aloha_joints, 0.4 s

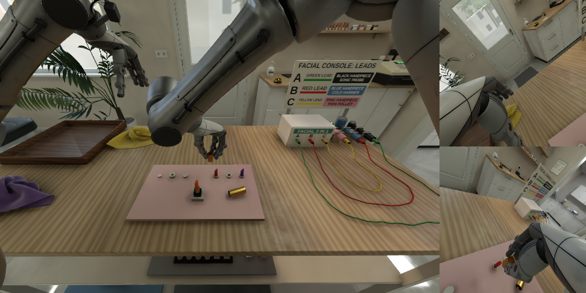R joints 139 22 -109 111 111 -78 149, 528 58 142, 1 0 -100, 64 -77 1, 13, tips 16 35 134, 25 63 136, 6 64 136, -11 57 132. L joints 79 68 -28 113 79 -108 55, 607 295 330, 0 0 -100, -100 0 0, 104, tips 9 10 133, 25 -112 135, 7 -113 135, -11 -113 131. Torso joints 585. Camera 143 7 449, 81 4 -59, 5 -100 0
[1.381, 1.185, -0.497, 1.972, 1.383, -1.884, 0.968, 1.00, 0.009, 0.010, 0.133, 0.025, -0.112, 0.135, 0.007, -0.113, 0.135, -0.011, -0.113, 0.131, 2.430, 0.378, -1.910, 1.938, 1.941, -1.361, 2.603, 0.12, 0.016, 0.035, 0.134, 0.025, 0.063, 0.136, 0.006, 0.064, 0.136, -0.011, 0.057, 0.132, 0.585]

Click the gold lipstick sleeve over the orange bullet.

[1.381, 1.184, -0.499, 1.970, 1.381, -1.883, 0.967, 1.00, 0.009, 0.010, 0.133, 0.025, -0.112, 0.135, 0.007, -0.113, 0.135, -0.011, -0.113, 0.131, 2.498, 0.384, -1.813, 2.157, 1.820, -1.250, 2.590, 0.00, 0.016, 0.042, 0.132, 0.024, 0.057, 0.134, 0.006, 0.061, 0.135, -0.011, 0.057, 0.132, 0.585]
